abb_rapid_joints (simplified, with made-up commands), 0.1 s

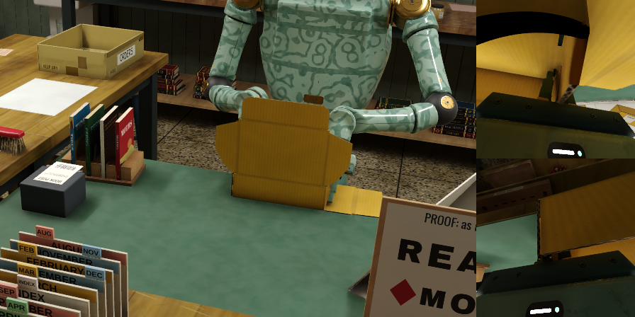R joints 15 15 -33 108 32 -99 65, 463 -136 18, 50 2 -87, -3 100 1, 9. L joints 42 28 -70 101 36 -87 93, 501 106 19, 59 -3 -81, 4 100 -1, 13. Torso joints 359. Base. Camera 2110 258 839, -88 -22 -41, -26 96 5
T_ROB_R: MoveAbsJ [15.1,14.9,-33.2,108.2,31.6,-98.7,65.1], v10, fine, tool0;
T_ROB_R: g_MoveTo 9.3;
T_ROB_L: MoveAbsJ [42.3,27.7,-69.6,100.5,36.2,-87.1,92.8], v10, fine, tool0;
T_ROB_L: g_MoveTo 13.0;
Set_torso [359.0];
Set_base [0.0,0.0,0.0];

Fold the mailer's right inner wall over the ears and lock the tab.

T_ROB_R: MoveAbsJ [15.4,14.9,-33.9,107.4,30.6,-98.3,64.7], v40, fine, tool0;
T_ROB_R: g_MoveTo 0.4;
T_ROB_L: MoveAbsJ [42.5,27.7,-69.3,100.8,37.9,-88.6,92.6], v20, fine, tool0;
T_ROB_L: g_MoveTo 20.0;
Set_base [0.0,-0.1,0.0];
